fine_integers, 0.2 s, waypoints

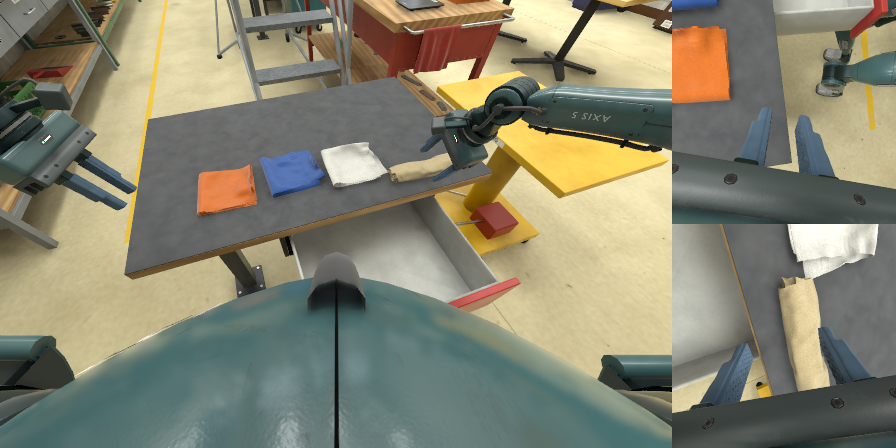R 575 -232 894, 33 27 -90, 86 31 41, 69. L 383 358 990, 0 -42 -91, -100 -1 0, 26. Base. Head 0 54. Camera 102 0 1299, 58 0 -81, 0 -100 0
57456,-23176,89364,16618,24317,6316,6878,38278,35763,98981,19905,-19775,4364,2558,0,0,0,15,9497

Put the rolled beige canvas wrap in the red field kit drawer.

63685,-26539,89722,17575,24685,2660,6878,38286,35757,98905,19899,-19770,4370,2558,4,-2,-5,104,9427
